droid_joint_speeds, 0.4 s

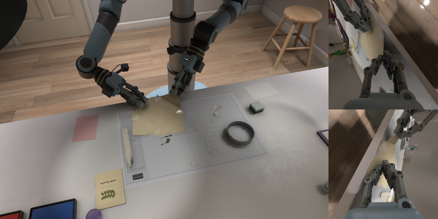R joints 41 -15 26 55 -75 -19, 498 124 15, -14 89 -44, -6 44 90, 0. L joints -20 -4 119 5 -51 77, 411 202 30, 72 -10 -69, -68 10 -72, 0. Torso joints 449. Camera 918 511 580, -56 -39 -73, -54 84 -4

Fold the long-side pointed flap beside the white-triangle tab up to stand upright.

[0.07, 0.01, -0.16, 0.04, 0.05, -0.07, 1.00, 0.01, 0.00, 0.00, 0.00, 0.00, 0.00, 1.00, 0.000]
